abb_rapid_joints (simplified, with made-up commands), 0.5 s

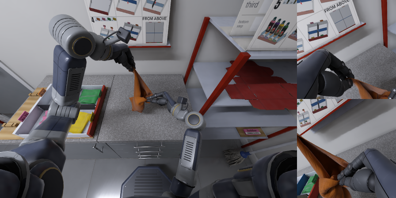R joints 78 -23 -71 121 38 -68 19, 445 -6 196, 17 92 -34, 98 -18 0, 0, tips 16 43 126, 25 48 125, 9 50 127, -10 43 56, -22 42 51. L joints 22 68 -35 110 47 -106 47, 494 73 352, 9 -32 -94, -98 12 -14, 0, tips 15 -43 124, 23 -52 126, 6 -51 124, -10 -43 56, -22 -41 51. Torso joints 651. Base. Head 0 52. Camera 108 0 635, 61 0 -79, 0 -100 0
T_ROB_R: MoveAbsJ [78.0,-23.5,-71.1,120.8,38.2,-67.7,18.6], v10, fine, tool0;
T_ROB_R: g_MoveTo 0.0;
T_ROB_R: Set_thumb [16.0,42.7,125.6];
T_ROB_R: Set_index [25.5,47.7,124.8];
T_ROB_R: Set_middle [8.7,50.5,126.7];
T_ROB_R: Set_ring [-10.1,43.4,55.8];
T_ROB_R: Set_little [-21.9,41.7,51.2];
T_ROB_L: MoveAbsJ [22.0,67.9,-34.8,109.7,46.8,-106.0,47.3], v10, fine, tool0;
T_ROB_L: g_MoveTo 0.0;
T_ROB_L: Set_thumb [14.9,-42.7,123.9];
T_ROB_L: Set_index [23.4,-51.6,125.5];
T_ROB_L: Set_middle [5.7,-50.8,124.3];
T_ROB_L: Set_ring [-10.2,-42.6,56.5];
T_ROB_L: Set_little [-22.2,-41.3,51.4];
Set_torso [650.8];
Set_base [0.0,0.0,0.0];
Set_head [0.0,52.0];

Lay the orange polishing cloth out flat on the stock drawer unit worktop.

T_ROB_R: MoveAbsJ [71.6,-26.2,-58.3,116.4,43.9,-67.9,6.3], v150, fine, tool0;
T_ROB_R: Set_thumb [17.1,68.8,115.6];
T_ROB_R: Set_index [20.3,37.1,120.7];
T_ROB_R: Set_middle [4.5,37.7,119.4];
T_ROB_R: Set_ring [-10.3,43.7,55.6];
T_ROB_R: Set_little [-21.5,41.7,51.2];
T_ROB_L: MoveAbsJ [22.0,67.8,-34.9,109.8,46.8,-105.9,47.3], v10, fine, tool0;
T_ROB_L: Set_thumb [17.0,-61.0,116.3];
T_ROB_L: Set_index [20.9,-42.0,121.8];
T_ROB_L: Set_middle [5.3,-43.6,120.5];
T_ROB_L: Set_ring [-10.2,-43.6,55.4];
T_ROB_L: Set_little [-21.9,-41.3,51.3];
Set_base [0.0,0.2,0.0];
